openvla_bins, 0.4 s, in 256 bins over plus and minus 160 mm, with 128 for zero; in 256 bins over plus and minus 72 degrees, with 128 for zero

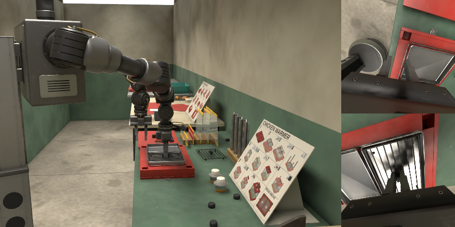R -23 195 1508, 0 98 20, 10 20 -98, 11. L -154 129 1655, 0 98 20, 100 -2 9, 34. Base. Camera 566, 0 -98 -20

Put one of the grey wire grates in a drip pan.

128 127 128 128 128 128 66 128 128 128 128 128 128 80 128 128 128
